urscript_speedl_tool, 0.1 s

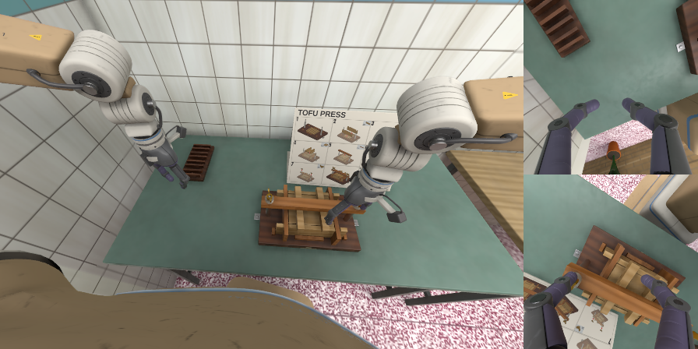R 226 445 219, 0 100 0, -92 0 -38, 95, tips 0 -58 146, 0 54 147. L -243 420 307, 0 100 0, 87 0 -49, 33, tips 0 25 146, 0 -25 146. Base. Head 14 52. Camera 596, 0 79 62, 100 0 0

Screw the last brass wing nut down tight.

speedl(in_tool([-0.081, 0.013, 0.001, 0.00, 0.00, 0.00]), a=5) # right
rq_move(71) # right
set_thumb([0.000, 0.000, 0.000]) # right
set_index([0.000, 0.000, 0.000]) # right
speedl(in_tool([0.000, 0.000, 0.000, 0.00, 0.00, 0.00]), a=5) # left
rq_move(188) # left
set_thumb([0.000, 0.000, 0.000]) # left
set_index([0.000, 0.000, 0.000]) # left
set_base([0.000, 0.000, 0.00])
set_head([0.00, 0.00])
